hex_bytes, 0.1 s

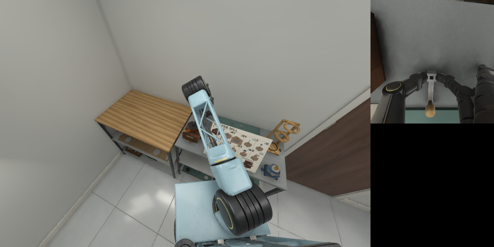R 198 962 840, 2 100 4, 40 -5 92, 16, tips 0 -22 175, 30 110 169, 0 17 176, -30 112 167. Base. Camera 986, 0 77 64, 100 0 0

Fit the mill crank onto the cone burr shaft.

800800800800800800FE78008008008007F27FC800800800800800800800800800
